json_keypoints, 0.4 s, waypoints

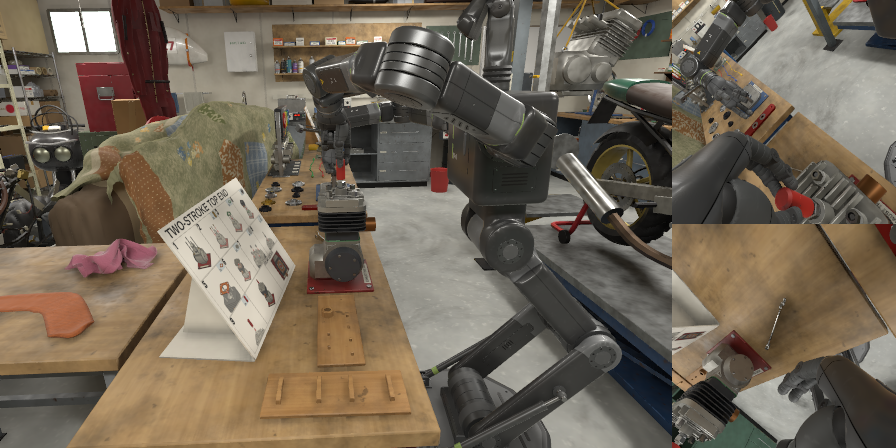R 411 -303 263, -26 97 0, 2 1 -100, 66, tips 15 6 124, 24 87 125, 6 88 126, -10 40 66, -21 39 59. L 380 37 319, 0 0 -100, 17 99 0, 15, tips 15 -32 124, 24 -61 125, 5 -63 124, -10 -43 56, -22 -42 51. Base. Camera 364 1035 499, 3 -94 -33, -100 -3 -2
{"right": {"points": [442.2, -419.2, 262.8, 410.0, -303.7, 306.0, 411.8, -303.1, 219.9], "thumb": [15.2, 6.1, 124.5], "index": [23.5, 86.9, 125.3], "middle": [6.2, 87.6, 125.5], "ring": [-9.6, 40.4, 65.7], "little": [-21.1, 38.8, 59.1]}, "left": {"points": [379.5, 36.7, 438.9, 382.6, 53.9, 318.9, 376.8, 19.8, 318.9], "thumb": [15.2, -32.3, 124.4], "index": [23.6, -61.0, 125.2], "middle": [4.6, -62.8, 124.4], "ring": [-10.1, -43.0, 55.9], "little": [-22.0, -42.2, 50.8]}, "base": [0.0, 0.0, 0.000]}

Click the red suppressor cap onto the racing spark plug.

{"right": {"points": [442.7, -419.6, 262.2, 410.4, -304.1, 305.4, 412.2, -303.5, 219.2], "thumb": [14.5, 5.6, 124.7], "middle": [6.2, 87.9, 125.5], "ring": [-9.7, 40.1, 64.9], "little": [-20.8, 38.8, 59.1]}, "left": {"points": [379.8, 36.4, 446.7, 383.9, 59.4, 326.7, 376.2, 13.9, 326.6], "thumb": [15.3, -24.8, 124.3], "index": [23.7, -68.0, 125.3], "middle": [4.3, -69.6, 124.4], "ring": [-10.1, -42.0, 56.9], "little": [-22.0, -41.2, 51.8]}}
